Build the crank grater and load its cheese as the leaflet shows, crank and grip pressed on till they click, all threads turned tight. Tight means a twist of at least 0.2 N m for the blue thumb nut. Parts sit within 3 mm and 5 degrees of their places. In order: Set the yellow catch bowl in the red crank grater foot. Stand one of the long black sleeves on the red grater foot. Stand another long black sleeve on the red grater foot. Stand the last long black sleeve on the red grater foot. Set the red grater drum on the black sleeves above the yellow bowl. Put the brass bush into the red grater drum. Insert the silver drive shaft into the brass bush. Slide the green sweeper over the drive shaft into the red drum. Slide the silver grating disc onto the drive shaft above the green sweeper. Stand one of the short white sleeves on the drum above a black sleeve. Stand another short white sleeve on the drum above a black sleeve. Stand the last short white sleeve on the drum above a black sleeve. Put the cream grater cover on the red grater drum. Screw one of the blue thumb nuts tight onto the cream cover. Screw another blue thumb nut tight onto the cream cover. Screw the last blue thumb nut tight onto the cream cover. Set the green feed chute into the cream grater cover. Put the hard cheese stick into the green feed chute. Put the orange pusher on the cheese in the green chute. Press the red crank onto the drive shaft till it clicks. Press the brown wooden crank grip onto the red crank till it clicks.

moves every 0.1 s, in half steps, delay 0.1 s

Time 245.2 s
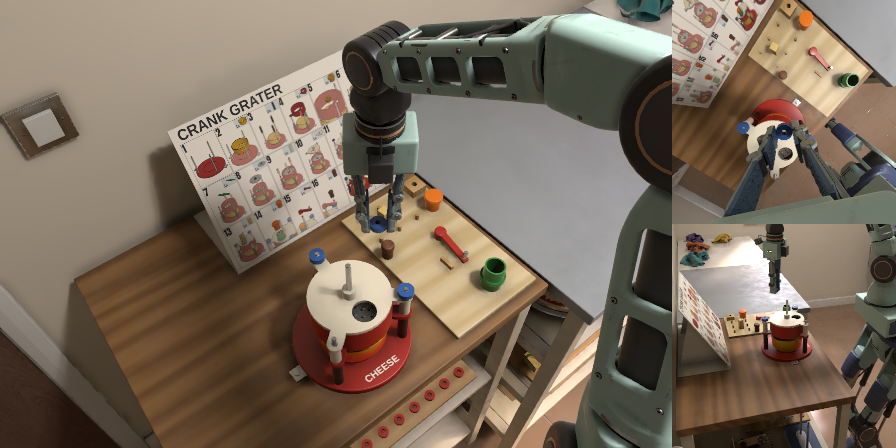C550 R507659388499600502600501498025e559559320

R457482407499466502500
R457482407500468500500
R458486410498468499500
R462504418498468499500
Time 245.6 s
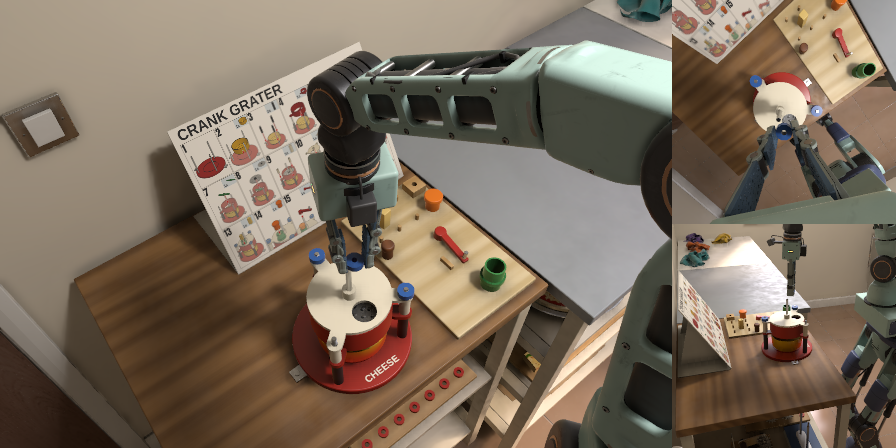C550 R497655365499600502597501526025e554554304

R468526429498472499500
R478554456497484501500
R489574480
R498568495
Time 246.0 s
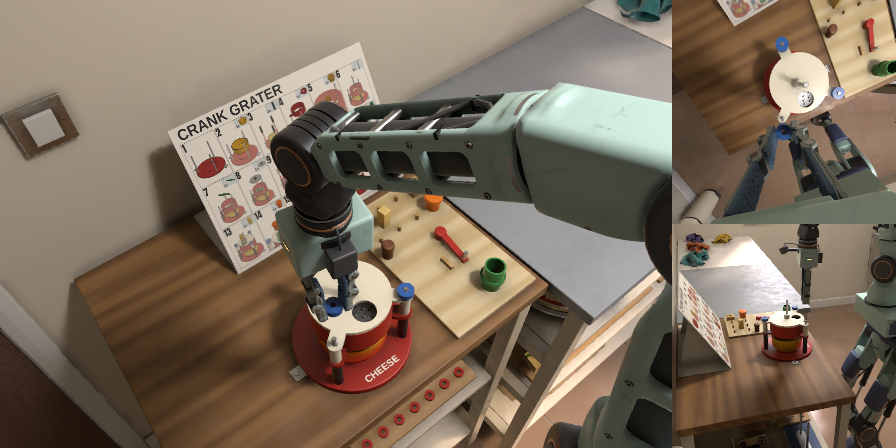C550 R490660350500600502590500544025e552553299

R500544500e507508540
R500524500e505506524
R500514500e503504514
R500508500
